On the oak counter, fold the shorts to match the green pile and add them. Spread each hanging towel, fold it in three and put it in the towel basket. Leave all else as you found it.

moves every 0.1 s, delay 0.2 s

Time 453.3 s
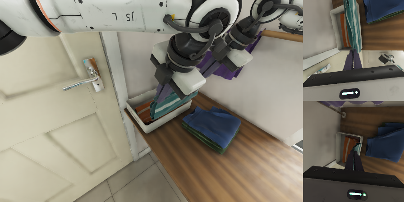C542 R548565352472591530551541424004e615515275 L507565324481591537554541426003e445504293 E500542

hold
hold
hold
hold
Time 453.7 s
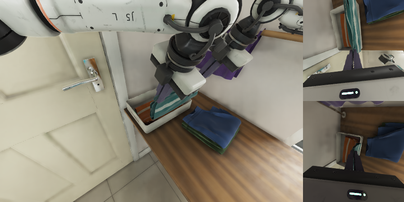C542 R548565352472591530551541424004e615515275 L507565324481591537554541426003e445504293 E500542

hold
hold
hold
hold
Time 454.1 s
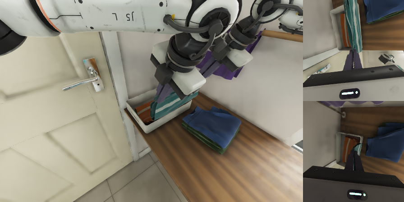C542 R548565352472591530551541424004e615515275 L507565324481591537554541426003e445504293 E500542

hold
hold
hold
hold
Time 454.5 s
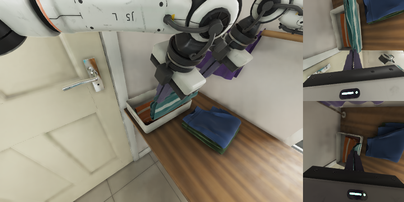C542 R548565352472591530551541424004e615515275 L507565324481591537554541426003e445504293 E500542

R497502505 L497502505
R494505511 L494505511
R490508518 L490508517
R488510522501500501500 L487510522501500500500
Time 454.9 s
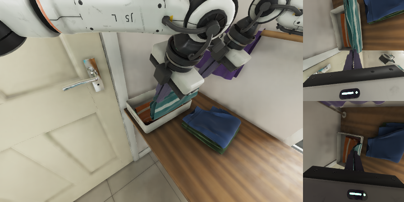C542 R546566354472591530552540424004e613515277 L506566326481591537554541426003e444505294 E500542

R486511524 L486512524501500501500
R486511524502500501500 L486511523501500501500
R486510523502500501500 L486510521
R487509520502500501500 L486510520502500501500
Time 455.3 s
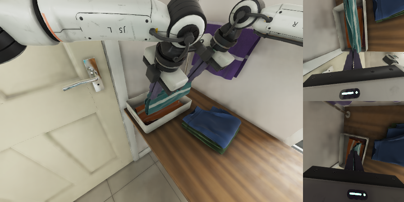C542 R540572366471591531551542425004e606517284 L499572337480591537553542427003e440508295 E500542

R487509519502500501500 L486509520
R487509519502500501500 L487509519502500501500
R487510518502500501500 L487509517
R488510517 L488510516501500501500
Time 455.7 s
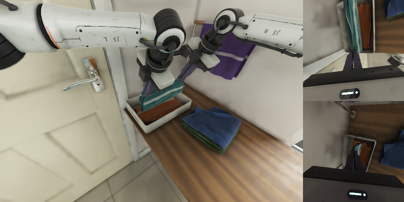C542 R534576373469590532551544426004e598520290 L494576345479590539553544428003e436511296 E500542

R490511515 L489511515
R490513514 L490513514
R491514514 L491514513
R492514513 L492514512
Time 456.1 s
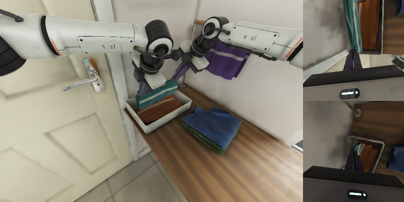C542 R529581380469589533550545426004e591524294 L489581352478589540552545428003e434515297 E500542

R494513509 L494514509
R496513506 L495513506
R500512501 L499512501500500499500
R503512497500500499500 L502511497499500499500
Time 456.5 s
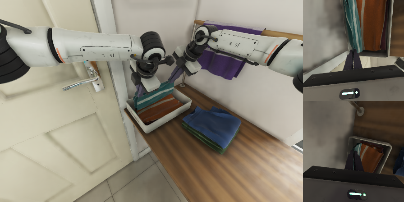C542 R526588384469589533550545426004e585527297 L486588356479589540553545428003e432518298 E500542

R505511494498500499500 L504510494498500499500
R505511492497500499500 L506511492498500499500
R505511492498500498500 L506511491498500498500
R506510493498500498500 L505510492498500498500
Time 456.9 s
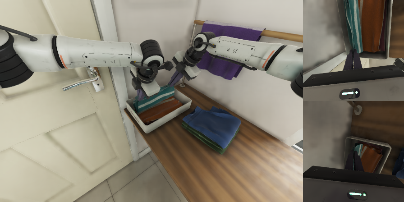C542 R528592382470590531551543425004e587529297 L488592354480590538553543427003e433521299 E500542

R505510493498500498500e502498499 L505510493497500498500
R506510492497500498500 L506510492497500499500
R506509492497500498500 L505510492498500499500
R506511492497500498500 L505511492497500498500
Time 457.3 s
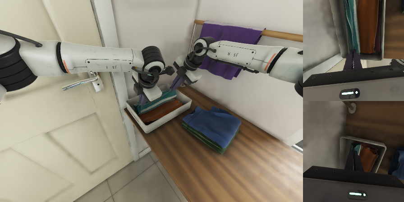C542 R530596379473592528552539424004e589529296 L490596350482592535554538425003e433523299 E500542

R506513491497500498500 L506513491496500497500
R507515491497500497500 L507514490496500497500
R507516490496500497500 L507516490497500498500
R507516490496499497500 L507516490497500498500
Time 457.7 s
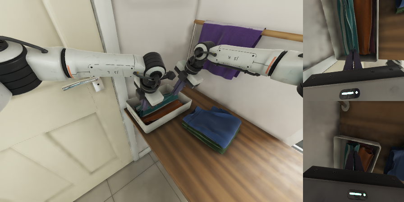C542 R534603374477594523553532422004e590530296 L493603346486595530556532423003e433526300 E500542

R506512492497499498500 L505513492497500498500
R504508495498500499500 L504508494498500498500
R502504498499500499500 L502504497
L500501499499500500500
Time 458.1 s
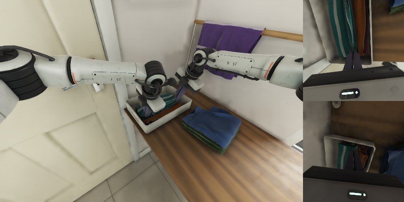C542 R536608371479596519555528421004e591532296 L496608343489596527556528422003e433529301 E500542

R500500500
L500500500
hold
R500500500500500500510 L500500500500500500510
R500500500500500500506 L500500500500500500506
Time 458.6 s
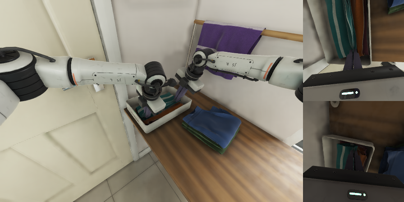C542 R536608371479596519555528421004e590532296 L495608343489596526556528422003e433530301 E500542

hold
hold
R500500500500500500497
hold
R500500499500500500511 L500500500500500500509
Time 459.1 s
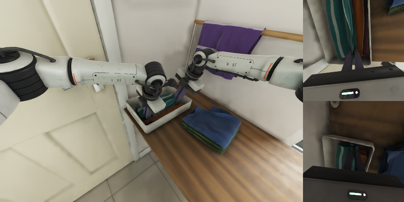C542 R536608371479596519555528421007e591532296 L495608343489596526556528422009e433529301 E500542

hold
R501499499500500500513 L501499499500500500511
R502498498499500500500 L502498497500500499500
R503498496498500499500 L504498495499500499500
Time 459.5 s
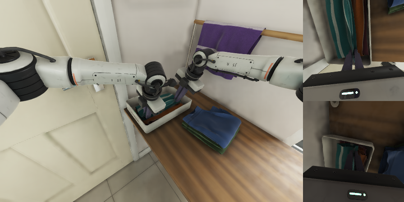C542 R536608371479596519555528421019e591532296 L495608342489596526556528422016e433529301 E500542

R504498494498500498500 L504498494497500498500
R505497492497500498503 L505497493497500498503
R506496492496500497500 L505496493496500497500
R505495493495500496500 L505495493495501496500
